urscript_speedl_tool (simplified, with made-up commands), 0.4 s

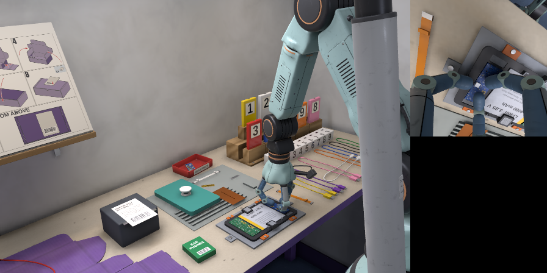R 185 611 956, 0 100 0, -76 0 -65, 20, tips 0 -18 132, 16 10 134, -16 10 134. Base. Camera 1426, -2 37 93, 100 5 0

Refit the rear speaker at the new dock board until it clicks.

speedl(in_tool([0.000, 0.017, -0.024, 0.00, 0.00, 0.00]), a=5)
rq_move(218)
set_thumb([0.000, 0.000, 0.000])
set_index([-0.001, -0.003, -0.006])
set_middle([0.001, -0.005, -0.006])
set_base([0.000, 0.000, 0.000])
